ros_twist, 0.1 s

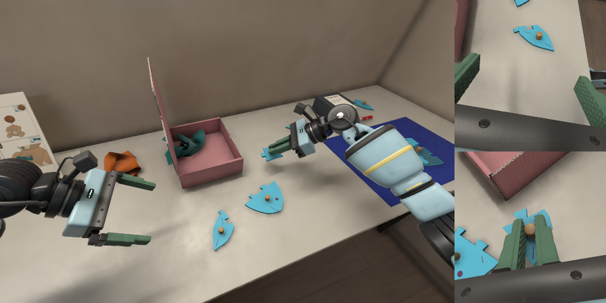R 628 -148 81, 13 74 -66, 98 -17 0, 12. L 386 170 143, 15 -75 -64, -98 -18 -1, 110. Base. Head 0 46. Camera 202 0 510, 70 0 -72, 0 -100 0

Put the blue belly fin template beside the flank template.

right_twist: {linear: {x: 0.000, y: 0.000, z: 0.000}, angular: {x: 0.00, y: 0.00, z: 0.00}}
right_gripper: {position: 0.000}
left_twist: {linear: {x: 0.000, y: 0.000, z: 0.000}, angular: {x: 0.00, y: 0.00, z: 0.00}}
left_gripper: {position: 0.110}
cmd_vel: {linear: {x: 0.000, y: 0.000}, angular: {z: 0.00}}
head: {pan: 0.00, tilt: 0.00}
